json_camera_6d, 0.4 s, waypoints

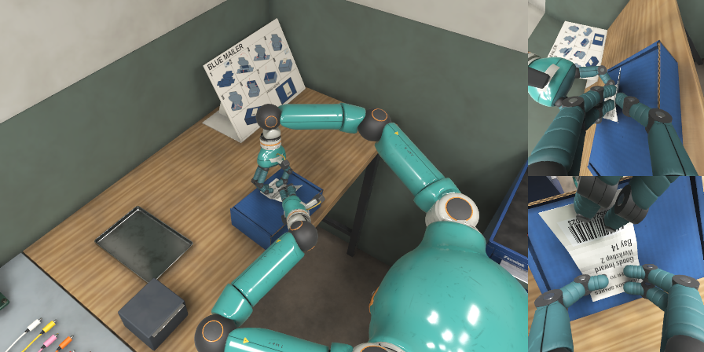R 29 40 1323, 7 86 51, -83 33 -45, 18, tips 0 -18 128, 12 17 131, -12 17 129. L 78 52 1258, -6 -38 92, 51 78 36, 0, tips 0 6 144, 12 -7 147, -12 -7 146. Base. Camera 1053, 0 -70 -72
{"right": {"position": [0.029, 0.040, 1.323], "rotation": [0.559, 0.389, -0.732, -0.827, 0.332, -0.454], "gripper": 0.018, "thumb": [0.000, -0.018, 0.128], "index": [0.012, 0.017, 0.131], "middle": [-0.012, 0.017, 0.129]}, "left": {"position": [0.078, 0.052, 1.258], "rotation": [0.856, -0.495, -0.153, 0.515, 0.780, 0.357], "gripper": 0.000, "thumb": [0.000, 0.006, 0.144], "index": [0.012, -0.007, 0.147], "middle": [-0.012, -0.007, 0.146]}, "base": [0.000, 0.000, 0.000]}

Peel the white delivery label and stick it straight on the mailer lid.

{"right": {"position": [0.032, 0.042, 1.328], "rotation": [0.554, 0.370, -0.746, -0.828, 0.334, -0.450], "gripper": 0.021, "thumb": [0.000, -0.020, 0.132], "index": [0.012, 0.017, 0.131], "middle": [-0.012, 0.020, 0.134]}, "left": {"position": [0.076, 0.050, 1.262], "rotation": [0.919, -0.395, -0.008, 0.377, 0.872, 0.313], "gripper": 0.017, "thumb": [0.000, 0.020, 0.145], "index": [0.012, -0.018, 0.146], "middle": [-0.012, -0.017, 0.147]}, "base": [0.000, 0.000, 0.000]}
